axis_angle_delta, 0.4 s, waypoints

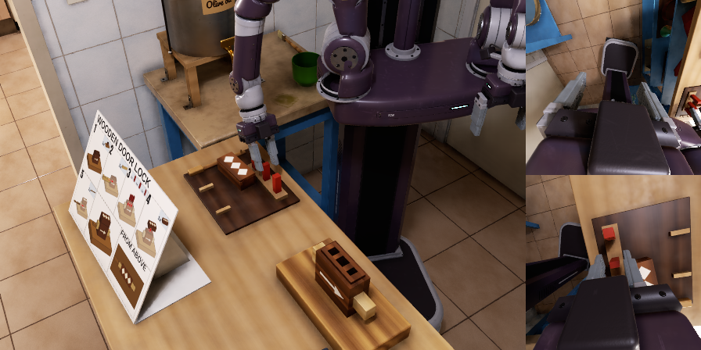R 69 -387 82, 40 14 -91, 36 -93 1, 36. L 266 103 275, 0 0 -100, 0 -100 0, 94. Base. Camera 1125 -513 1012, -73 8 -67, 15 99 -5

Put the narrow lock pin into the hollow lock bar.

right position: 0.1 0.0 -0.1; gripper: 0.0
left position: 0.0 0.0 0.0; rotation: -0.57 0.82 0.05 0.1
base: 0.0 0.0 0.0
